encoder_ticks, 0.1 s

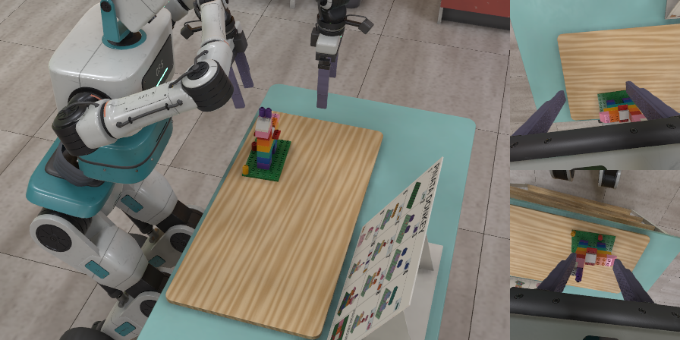R joints 114 -5 -80 100 -80 98 -74, 325 96 208, 28 0 -96, 0 100 0, 77. L joints 126 25 -118 76 -56 89 42, 521 165 210, 0 0 -100, 0 -100 0, 125. Torso joints 197. Base. Camera 733 -1436 1348, -18 73 -66, 97 24 0
3348,1992,1143,3185,1136,3161,1210,77,3483,2330,707,2909,1411,3059,2530,125,197,0,0,2048

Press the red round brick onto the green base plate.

3366,1997,1160,3163,1160,3179,1189,105,3484,2330,707,2909,1411,3059,2530,125,197,0,0,2048
